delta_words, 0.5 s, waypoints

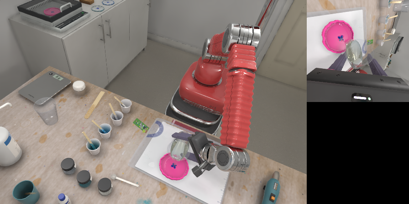R 163 758 482, -42 68 60, -46 -73 51, 76. Camera 843, 5 73 68, 100 -7 0

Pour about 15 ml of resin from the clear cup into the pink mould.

R right 0 tipaway 0 close 4
